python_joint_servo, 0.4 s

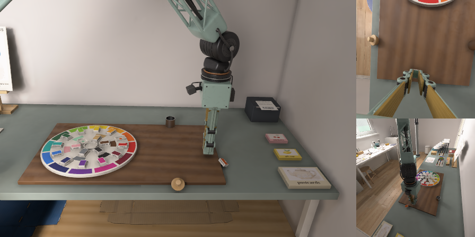R joints 20 44 93 0 43 33, 814 -288 46, 0 0 -100, 80 60 0, 18. Torso joints 51. Base. Camera 68 -699 566, 72 53 -45, 61 -79 5
arm.servo_j([0.352, 0.761, 1.628, -0.001, 0.752, 0.573])
arm.gripper.move(0.018)
torso.move(0.051)
base.move(0.000, 0.000, 0.000)

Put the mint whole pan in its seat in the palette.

arm.servo_j([0.319, 0.689, 1.708, 0.002, 0.741, 0.716])
arm.gripper.move(0.013)
